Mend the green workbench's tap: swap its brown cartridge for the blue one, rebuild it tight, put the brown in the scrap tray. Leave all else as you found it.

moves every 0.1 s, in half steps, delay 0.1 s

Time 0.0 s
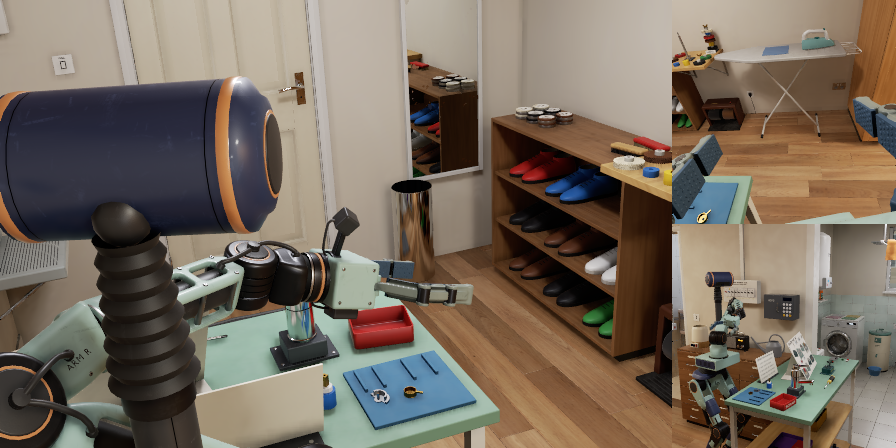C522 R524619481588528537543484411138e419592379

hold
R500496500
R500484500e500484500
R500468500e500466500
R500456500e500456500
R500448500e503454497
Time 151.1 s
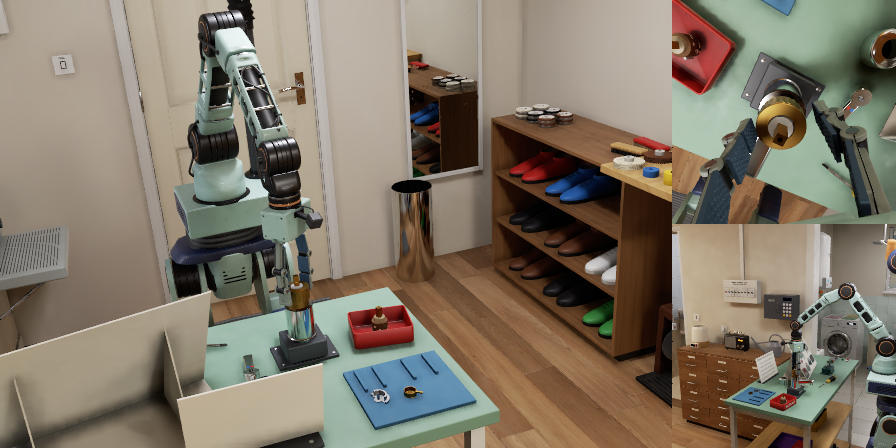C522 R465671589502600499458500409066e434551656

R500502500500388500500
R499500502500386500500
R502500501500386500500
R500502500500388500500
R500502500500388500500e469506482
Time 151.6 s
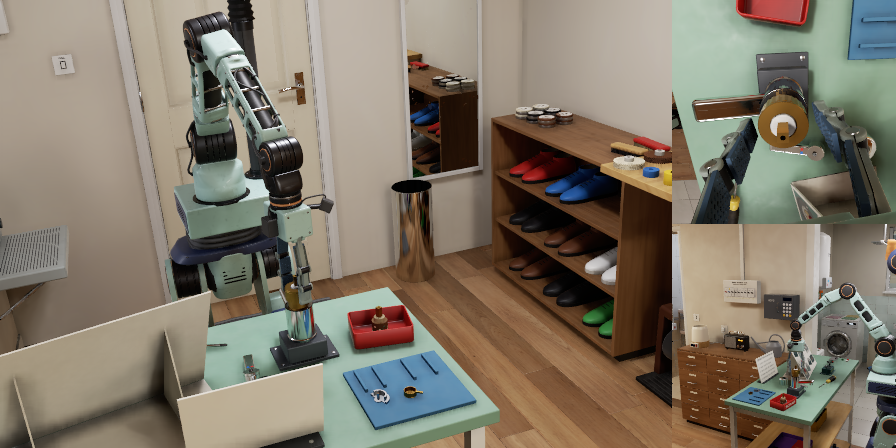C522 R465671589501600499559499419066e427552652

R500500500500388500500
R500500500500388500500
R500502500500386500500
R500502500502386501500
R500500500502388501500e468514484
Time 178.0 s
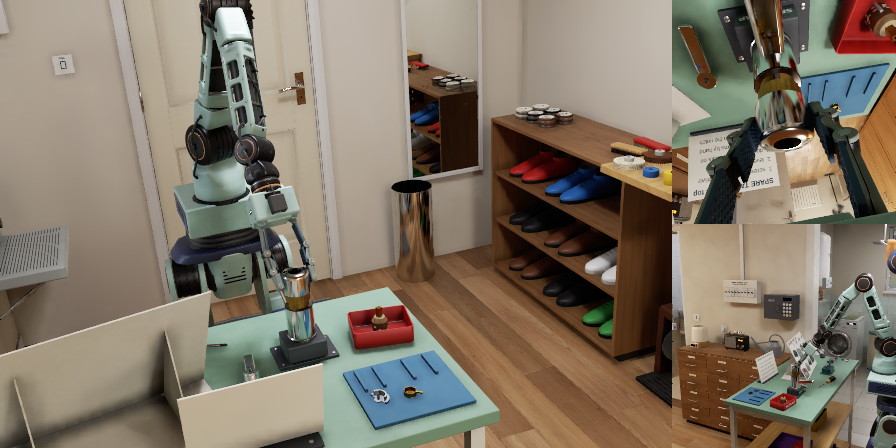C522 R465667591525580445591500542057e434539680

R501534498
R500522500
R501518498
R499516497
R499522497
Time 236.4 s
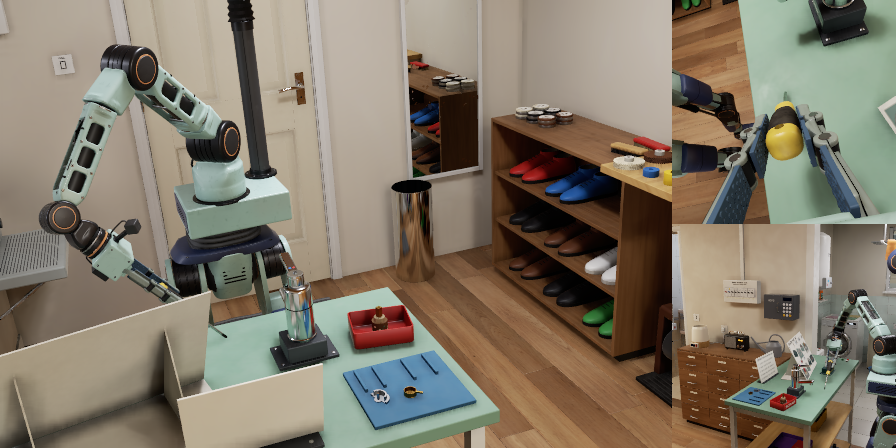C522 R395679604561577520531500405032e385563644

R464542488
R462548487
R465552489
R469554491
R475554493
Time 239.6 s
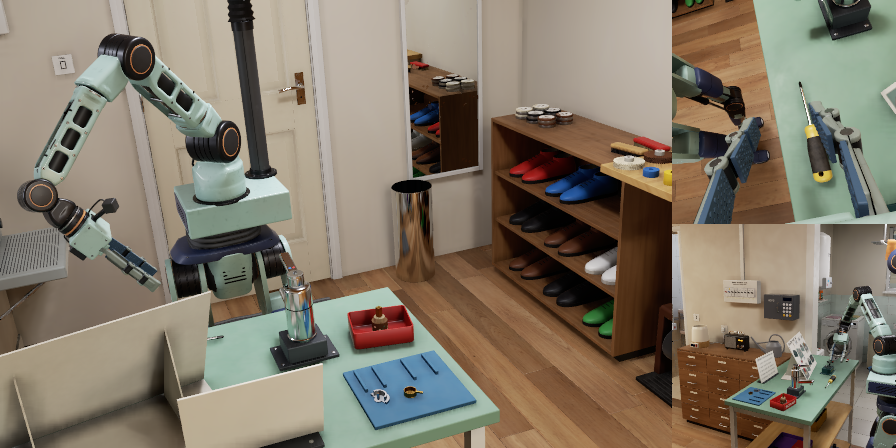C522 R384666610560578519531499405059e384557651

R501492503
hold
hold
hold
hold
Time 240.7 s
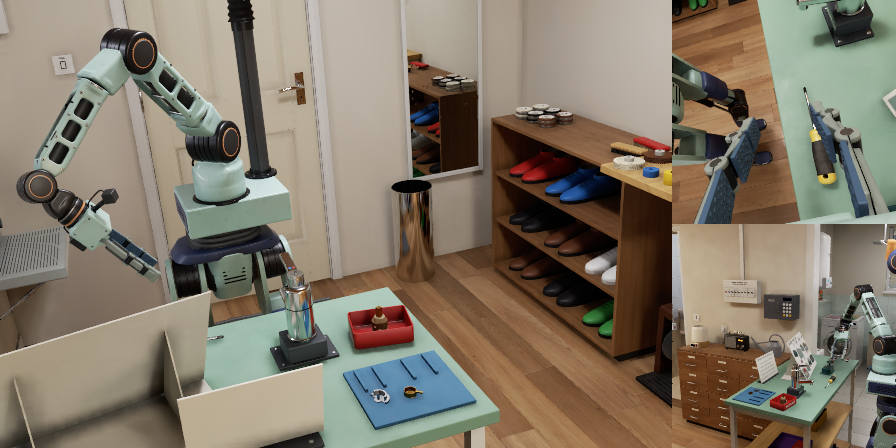C522 R384663611561577520531500405059e384556653

done
